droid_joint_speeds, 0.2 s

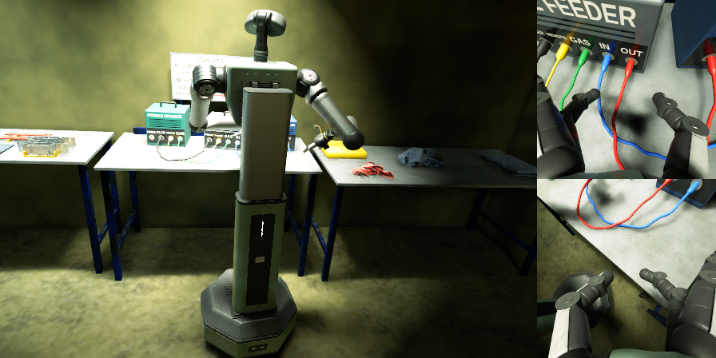R joints -48 27 48 123 -70 -1 119, 305 -387 1002, 58 44 -68, 61 -79 0, 35, tips 0 -27 145, 23 101 131, 0 26 147, -23 102 129. L joints 41 8 -81 92 22 -82 141, 582 -87 1006, 71 -1 -70, -11 -99 -10, 72, tips 0 46 145, 23 -102 129, 0 -44 147, -23 -102 129. Torso joints 906. Base. Camera -1509 384 1669, 87 -26 -41, -25 -96 7

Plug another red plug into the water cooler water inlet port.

[0.00, 0.00, 0.00, 0.00, 0.00, 0.00, 0.00, 0.72, 0.000, 0.000, 0.000, 0.000, 0.000, 0.000, 0.000, 0.000, 0.000, 0.000, 0.000, 0.000, 0.42, 0.12, -0.68, 0.46, 0.63, -0.44, 0.57, 0.41, 0.000, 0.000, 0.000, 0.000, 0.000, 0.000, 0.000, 0.000, 0.000, 0.000, 0.000, 0.000, 0.000, 0.000, 0.000, 0.00]
